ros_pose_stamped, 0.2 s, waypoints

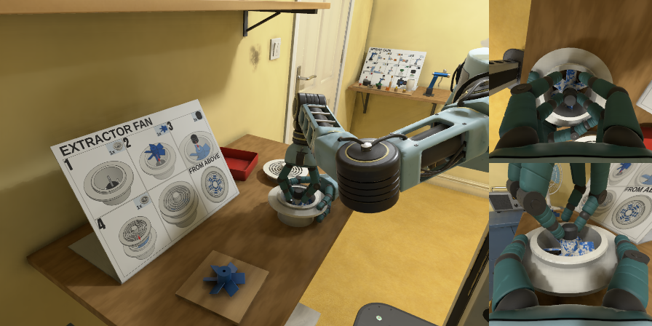R 404 223 43, 39 92 -11, 92 -39 1, 112, tips 20 -68 130, 19 70 129, -19 70 130, -19 -70 129. L 404 257 80, -5 18 -98, 96 27 0, 23, tips 18 20 131, 19 -19 131, -19 -17 130, -19 16 130. Base. Camera 163 936 520, 45 -77 -45, -85 -52 2
right_pose: {position: {x: 0.4043, y: 0.2234, z: 0.0431}, orientation: {x: -0.618, y: -0.415, z: -0.558, w: 0.367}}
right_gripper: {position: 0.1117}
right_thumb: {thumb_x: 0.0200, thumb_y: -0.0683, thumb_z: 0.1297}
right_index: {index_x: 0.0186, index_y: 0.0705, index_z: 0.1288}
right_middle: {middle_x: -0.0186, middle_y: 0.0699, middle_z: 0.1297}
right_ring: {ring_x: -0.0186, ring_y: -0.0701, ring_z: 0.1293}
left_pose: {position: {x: 0.4044, y: 0.2565, z: 0.0803}, orientation: {x: -0.602, y: -0.793, z: -0.058, w: 0.074}}
left_gripper: {position: 0.0228}
left_thumb: {thumb_x: 0.0181, thumb_y: 0.0195, thumb_z: 0.1309}
left_index: {index_x: 0.0186, index_y: -0.0195, index_z: 0.1308}
left_middle: {middle_x: -0.0186, middle_y: -0.0171, middle_z: 0.1299}
left_ring: {ring_x: -0.0186, ring_y: 0.0161, ring_z: 0.1300}
base: {forward: 0.0000, left: 0.0000, turn_left: 0.000}

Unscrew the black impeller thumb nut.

right_pose: {position: {x: 0.4045, y: 0.2235, z: 0.0383}, orientation: {x: -0.621, y: -0.415, z: -0.555, w: 0.367}}
right_thumb: {thumb_x: 0.0185, thumb_y: -0.0677, thumb_z: 0.1299}
right_index: {index_x: 0.0186, index_y: 0.0705, index_z: 0.1287}
right_middle: {middle_x: -0.0186, middle_y: 0.0704, middle_z: 0.1295}
right_ring: {ring_x: -0.0186, ring_y: -0.0700, ring_z: 0.1294}
left_pose: {position: {x: 0.3949, y: 0.2499, z: 0.0806}, orientation: {x: -0.331, y: -0.938, z: -0.031, w: 0.093}}
left_gripper: {position: 0.0231}
left_middle: {middle_x: -0.0186, middle_y: 0.0011, middle_z: 0.1218}
left_ring: {ring_x: -0.0186, ring_y: -0.0021, ring_z: 0.1222}
base: {forward: -0.0001, left: 0.0000, turn_left: 0.000}
